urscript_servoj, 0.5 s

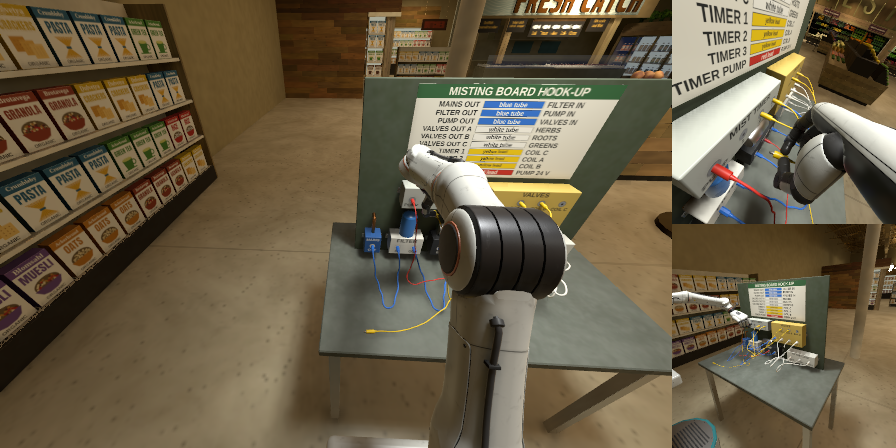R joints 3 24 80 -62 71 87, 757 -164 1093, 31 0 -95, 5 -100 2, 0, tips 23 53 155, 26 78 158, 9 64 89, -15 61 79, -31 60 72. Torso joints 502. Base. Camera 30 160 1584, 80 3 -59, 4 -100 0
servoj([0.0562, 0.4244, 1.4002, -1.0769, 1.2399, 1.5126])
rq_move(255)
set_thumb([0.023, 0.053, 0.155])
set_index([0.026, 0.078, 0.158])
set_middle([0.009, 0.064, 0.089])
set_ring([-0.015, 0.061, 0.079])
set_little([-0.031, 0.060, 0.072])
set_torso([0.502])
set_base([0.000, 0.000, 0.0000])

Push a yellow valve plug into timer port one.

servoj([0.0532, 0.5042, 1.2736, -1.0872, 1.3036, 1.5303])
set_thumb([0.027, 0.075, 0.143])
set_index([0.030, 0.056, 0.143])
set_ring([-0.014, 0.061, 0.079])
set_base([0.000, 0.000, -0.0001])
